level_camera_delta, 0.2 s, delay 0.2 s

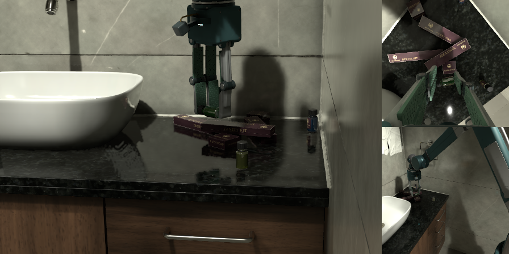R 47 308 1332, 1 100 2, 57 1 -82, 52. Camera 400, 0 26 97, 100 2 0

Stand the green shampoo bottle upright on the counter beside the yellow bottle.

R464529407497496501491
